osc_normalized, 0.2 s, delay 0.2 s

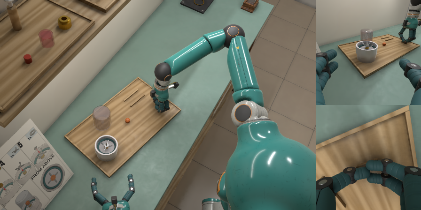R 406 -411 20, 0 0 -100, -56 83 0, 0, tips 0 -6 129, 12 5 130, -12 5 130. L 549 -8 116, 25 -96 -17, -97 -25 1, 108, tips 0 63 145, 12 -62 147, -12 -62 147. Base. Camera 460 494 1321, -3 -57 -82, -99 -7 9

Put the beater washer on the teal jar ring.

[0.000, 0.000, 0.000, 0.000, 0.000, 0.000, 1.00, 0.000, -0.022, -0.001, 0.000, 0.022, 0.004, 0.000, 0.022, 0.003, 0.000, 0.000, 0.000, 0.000, 0.000, 0.000, -0.71, 0.000, 0.000, 0.000, 0.000, 0.000, 0.000, 0.000, 0.000, 0.000, 0.000, 0.000, 0.000]
